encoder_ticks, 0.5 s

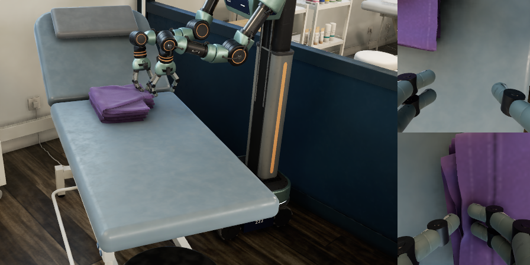R joints 25 -11 67 1 -96 4, 531 -111 71, -7 18 -98, 100 1 -7, 10, tips 0 -13 146, 12 12 147, -12 15 148. L joints 25 -5 83 8 -110 5, 533 153 153, -5 -21 -98, -100 1 5, 60, tips 0 39 145, 12 -38 147, -12 -38 147. Torso joints 753. Base. Camera 1258 2009 913, -39 -81 -43, -91 41 5
2330,1928,2813,2058,961,2097,10,0,-13,146,12,12,147,-12,15,148,2334,1988,2988,2136,798,2100,60,0,39,145,12,-38,147,-12,-38,147,753,0,0,2048

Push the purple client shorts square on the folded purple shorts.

2328,1929,2831,2063,949,2096,20,0,-21,146,12,20,147,-12,23,147,2332,1987,2991,2136,798,2100,61,0,39,145,12,-39,147,-12,-39,148,753,0,0,2048
